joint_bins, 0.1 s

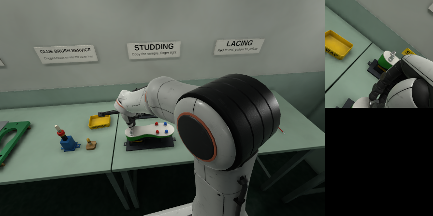R joints -22 7 119 -45 28 50, 597 181 149, -1 1 -100, 100 -6 -1, 2, tips 21 53 176, 34 76 178, 8 77 178, -14 62 80, -31 59 72. Torso joints 538. Base. Camera 23 138 761, 73 -17 -67, -22 -97 0

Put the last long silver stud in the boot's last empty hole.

121 132 123 112 149 155 0 128 128 128 128 128 128 128 128 128 128 128 128 128 128 128 128 128 128 128
